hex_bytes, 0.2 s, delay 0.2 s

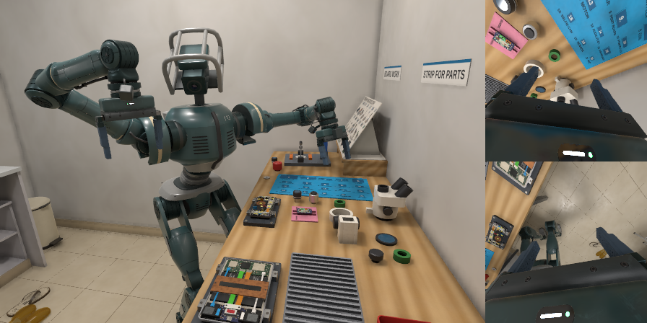R -265 152 651, 0 100 0, -81 0 -59, 110. L 348 318 1035, 18 95 -26, 90 -5 44, 101. Base. Camera 484, -1 29 96, 100 5 0

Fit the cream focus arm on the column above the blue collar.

80080080080080080000065C6D290788881D95E144800800800
